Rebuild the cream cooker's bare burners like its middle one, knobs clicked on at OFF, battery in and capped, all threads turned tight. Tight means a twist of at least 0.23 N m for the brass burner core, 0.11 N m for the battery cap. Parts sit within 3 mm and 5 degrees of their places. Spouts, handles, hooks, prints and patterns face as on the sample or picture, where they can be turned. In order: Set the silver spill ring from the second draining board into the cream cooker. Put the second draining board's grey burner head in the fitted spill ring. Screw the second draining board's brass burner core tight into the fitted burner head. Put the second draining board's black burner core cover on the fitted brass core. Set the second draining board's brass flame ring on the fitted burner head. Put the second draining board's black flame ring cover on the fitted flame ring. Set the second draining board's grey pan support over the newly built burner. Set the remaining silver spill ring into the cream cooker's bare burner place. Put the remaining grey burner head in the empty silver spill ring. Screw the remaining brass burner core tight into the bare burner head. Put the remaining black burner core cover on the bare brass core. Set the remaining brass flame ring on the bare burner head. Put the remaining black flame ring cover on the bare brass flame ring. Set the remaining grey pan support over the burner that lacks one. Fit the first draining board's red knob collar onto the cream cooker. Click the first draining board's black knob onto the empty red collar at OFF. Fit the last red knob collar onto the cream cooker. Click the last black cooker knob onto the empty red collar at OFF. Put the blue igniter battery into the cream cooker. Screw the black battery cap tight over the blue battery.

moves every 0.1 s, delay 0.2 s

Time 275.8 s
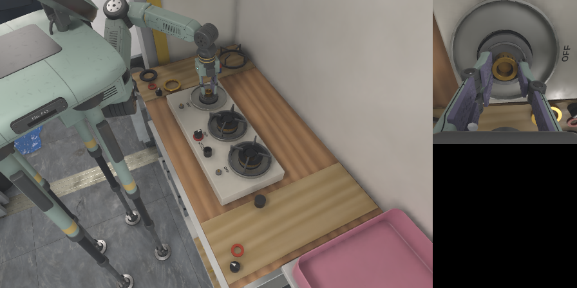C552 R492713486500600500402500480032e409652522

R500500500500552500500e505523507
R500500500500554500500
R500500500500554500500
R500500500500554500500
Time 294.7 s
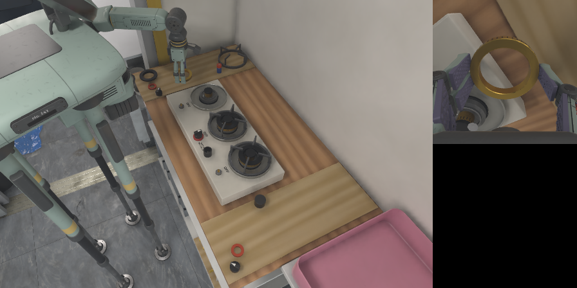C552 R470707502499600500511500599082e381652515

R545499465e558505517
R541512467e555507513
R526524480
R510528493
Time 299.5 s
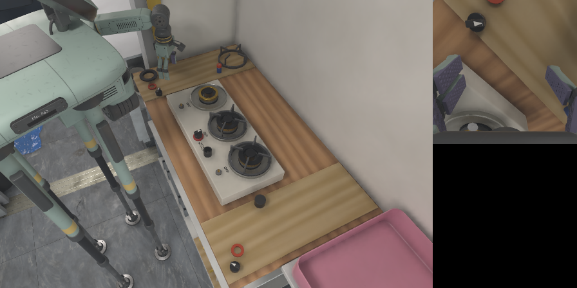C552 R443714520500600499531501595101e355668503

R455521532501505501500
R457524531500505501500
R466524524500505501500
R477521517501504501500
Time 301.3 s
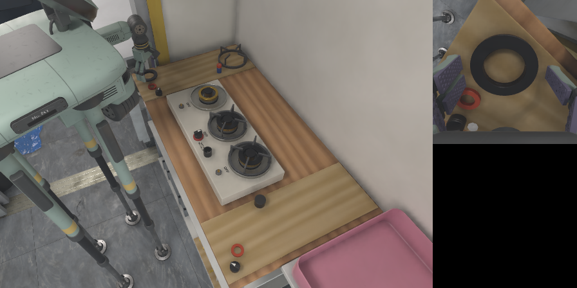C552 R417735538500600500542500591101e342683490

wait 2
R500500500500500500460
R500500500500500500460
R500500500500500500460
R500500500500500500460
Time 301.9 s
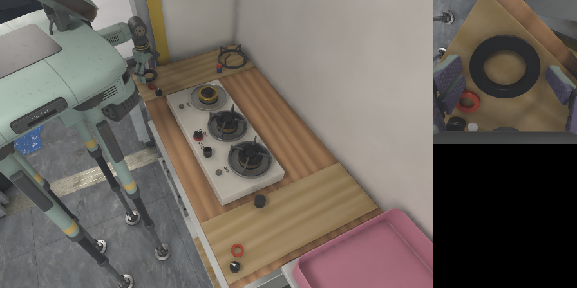C552 R417736538500600500542500591099e342683490

R500500500500500500460
R500500500500500500490
R500500500500500500490
R500500500500500500490
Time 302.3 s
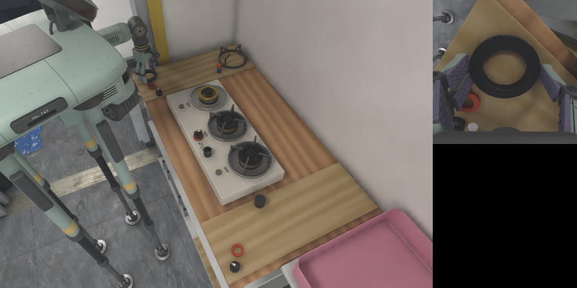C552 R417736538500600500542500591086e342683490

hold
hold
hold
hold
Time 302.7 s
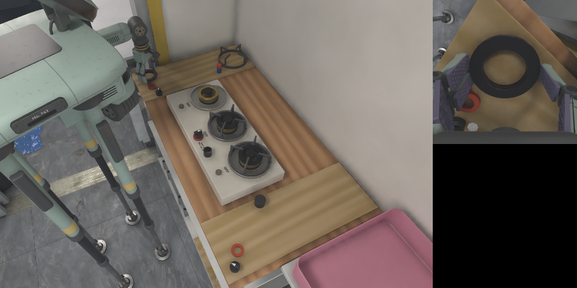C552 R417736538500600500542500591085e342683490

R504489498
R510477493
R524470483
R536468474
R543471470
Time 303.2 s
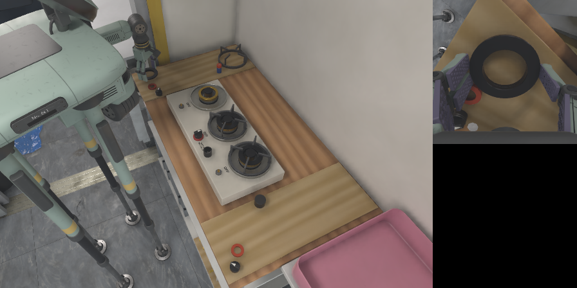C552 R421729536500600501541500591085e344679492

R545474468
R547476467499500499500
R546478467
R547480467
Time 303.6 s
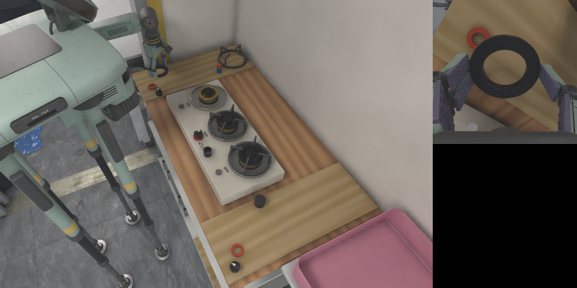C552 R439717523499600501542500591085e354669503

R548482466
R549483466
R549485466
R549487466
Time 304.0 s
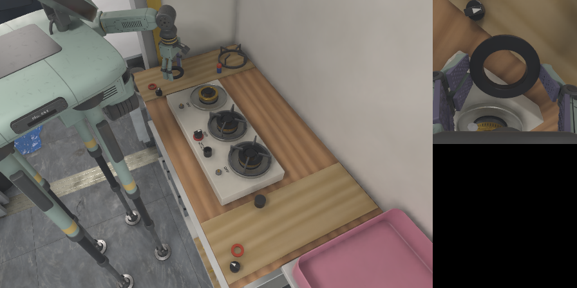C552 R462708507500600500542500591085e373659513

R550490465
R550496465
R547504467
R533515477
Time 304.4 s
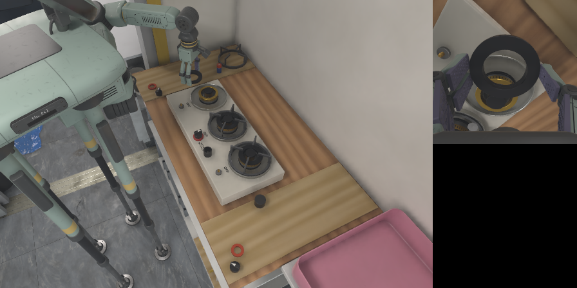C552 R480704494500600500542500591085e397650519

R516522490
R505517497
R501507500
hold
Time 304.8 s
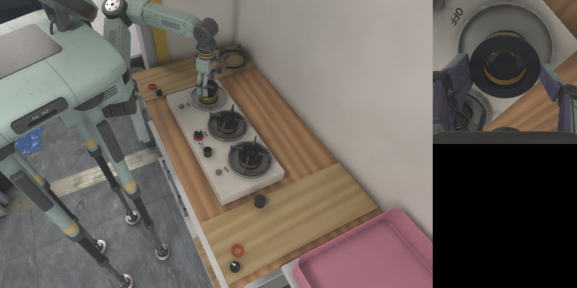C552 R492711485500600500542500591085e409650521

hold
hold
hold
R500501500
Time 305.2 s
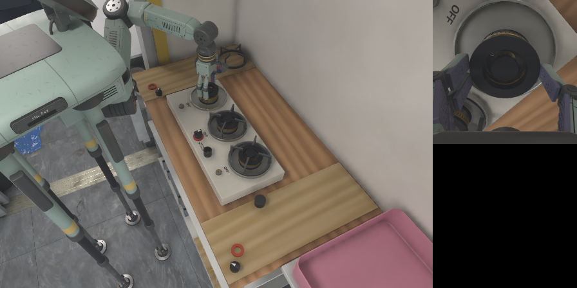C552 R492711486500600500542500591085e409650521

R500502500
R500503500
R500504500
R500504500
R500504500
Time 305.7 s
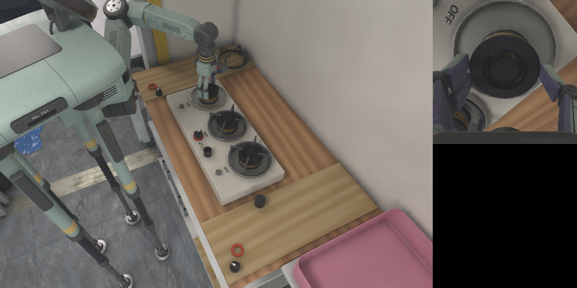C552 R492713486500600500542500591085e409651522

R500504499
R500499500
R500498500
hold
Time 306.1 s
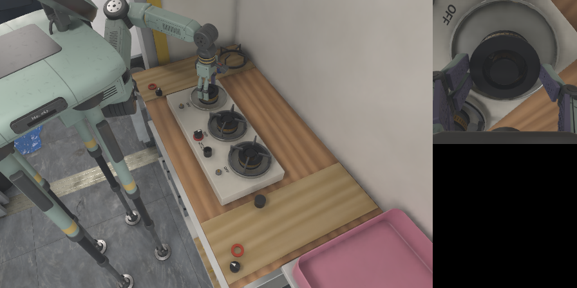C552 R492714486501600500542499591085e409651522

hold
hold
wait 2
R499501500
hold
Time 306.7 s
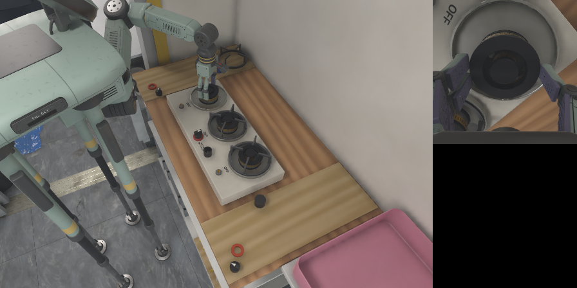C552 R492713486500600500542500591085e409651522

hold
hold
R500500499
hold
R500500500
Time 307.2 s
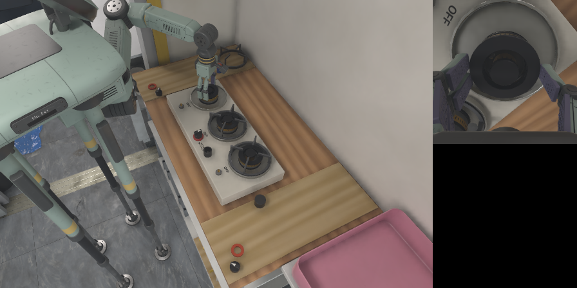C552 R492714486500600500542500591085e409651522

hold
R500500500
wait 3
R500501500
R500503500
R500503500
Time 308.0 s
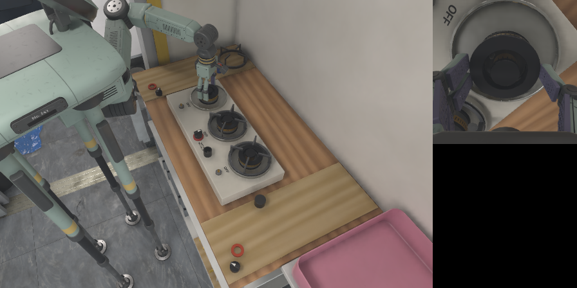C552 R492714485500600500542500591085e409651522

hold
hold
R500501500500500500522
hold
hold
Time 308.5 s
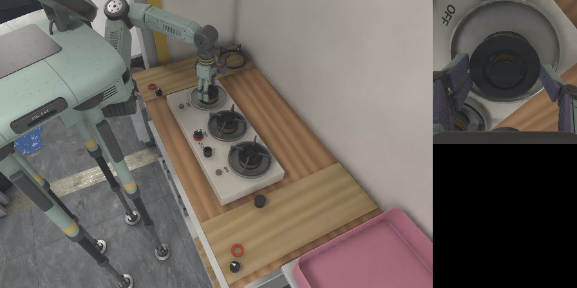C552 R492715485500600500542500591085e409652522

hold
hold
hold
hold
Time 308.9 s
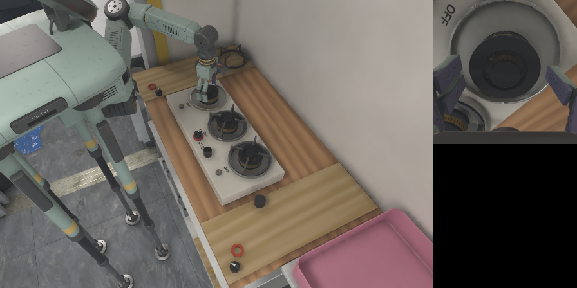C552 R492715485500600500542500591108e409652522

hold
R501488502500500500460
R502476506500502500460e500499500
R507471522500509500460e501506502
R512474540500519500460
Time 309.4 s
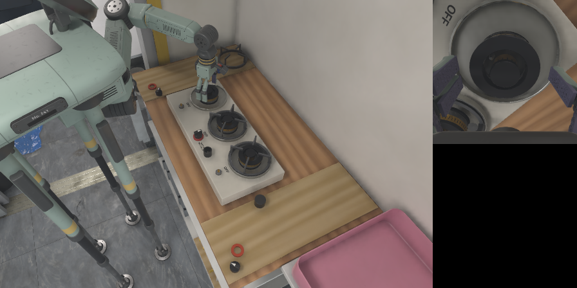C552 R492712486500600500542500591104e409651522

R516483552500529500460
R516493555501535500460
R517500558501538500460
R517506556501538500460e514512504
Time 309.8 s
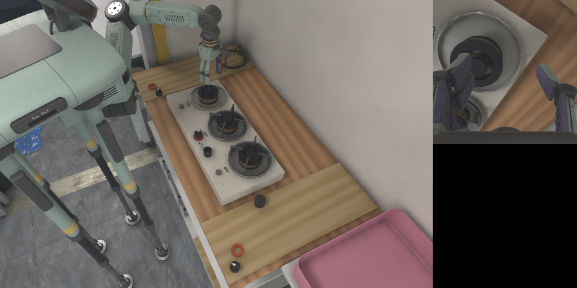C552 R497702503501600499569500573071e410657524

R517509557501538500466e515509503
R517510557501538500500e518510503
R517513556501538500500
R517516556501539500500
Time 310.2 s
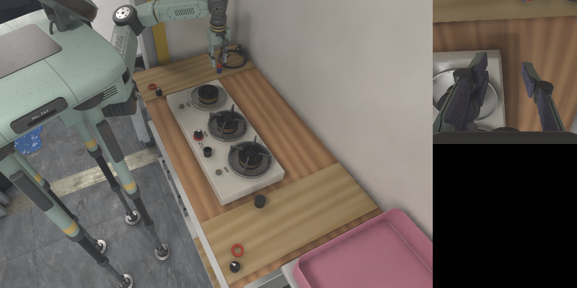C552 R505705531500600499598500518030e417662525

R517518556501539499500
R516520552501537499500
R513521542502531499500
R509520529502522500500
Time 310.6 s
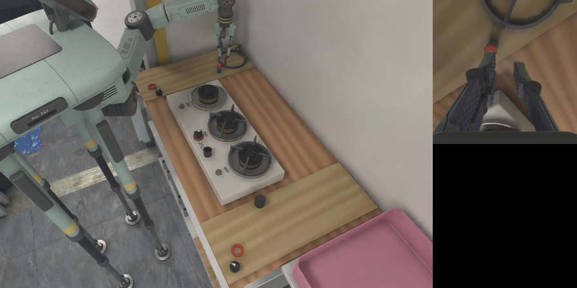C552 R511711551500600499595500469023e428668526

R505513515502512500500
hold
hold
hold
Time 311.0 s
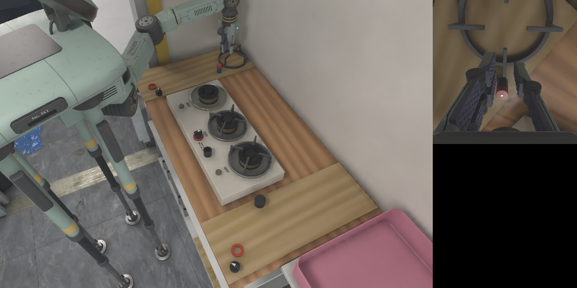C552 R515718562500600500583500445023e433671525

R500510501
R500520501500501500500
R500521501
R500514500
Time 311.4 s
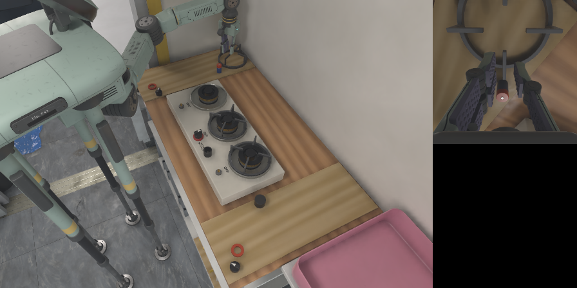C552 R515720562500600500583500445023e433673525

R500508500
R500503500
hold
hold
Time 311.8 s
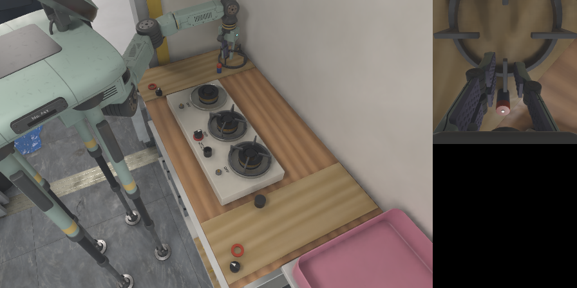C552 R515726562500600500583500444023e432675526

R500499500500500500477
hold
hold
hold
hold
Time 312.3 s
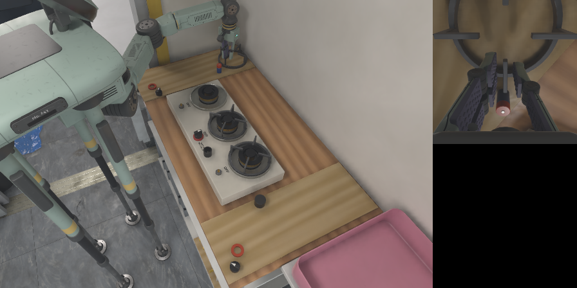C552 R515726562500600500583500444014e432675526

hold
hold
hold
hold
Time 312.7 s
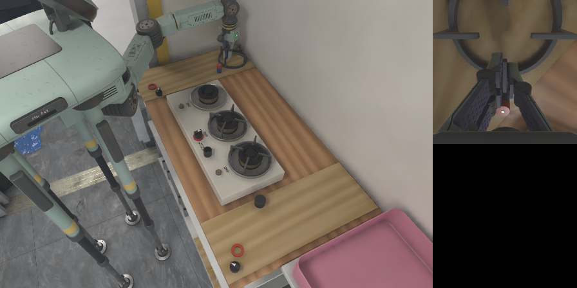C552 R515726562500600500583500444005e432675526

hold
R500488499
R499474497
R497457488500499499500
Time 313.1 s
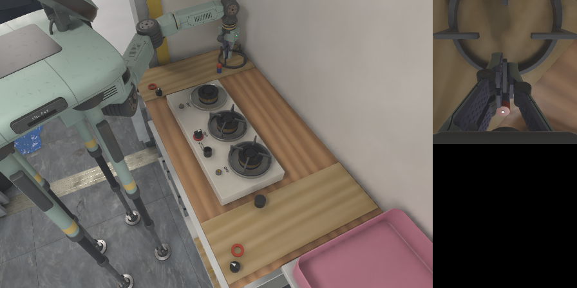C552 R514725562499600500583500444005e433674526

R493449477501498499500
R489453466501497500500e480469497
R487462457500496500500e476469496
R485472451499496500500e475477497
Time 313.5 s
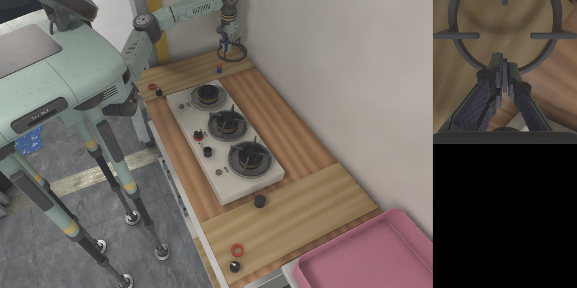C552 R513708555500600501584500446005e428663525

R484477447499496500500
R484483446500496500500
R483486444500496500500
R483490443499496500500
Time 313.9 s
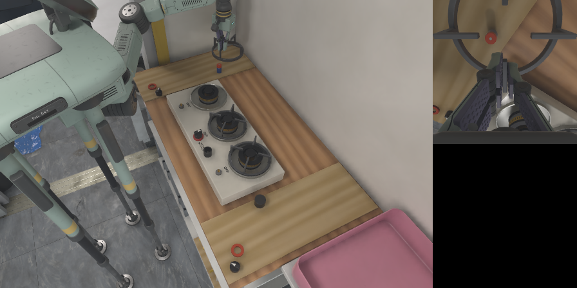C552 R505696531500600501588500452005e417655523

R482493442499496500500
R483496444500496500500
R483499443500496500500
R483502443499496500500e496497499
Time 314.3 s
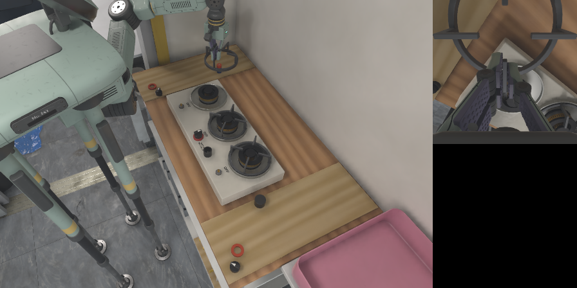C552 R498693507500600501590500457005e411651522

R483505442499496500500e500498499
R484512446499496500500e502497499
R486519453500496500500
R491526470500496500500
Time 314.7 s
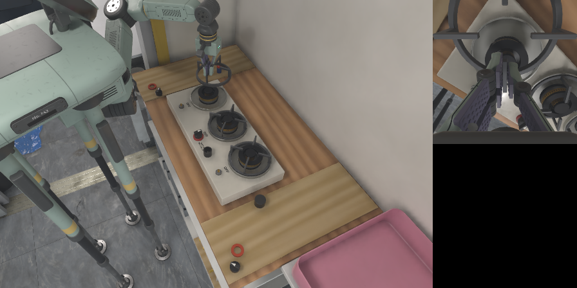C552 R491696483500600500593500463005e410649521

R497528490
R500519499
hold
R500499499500499499500
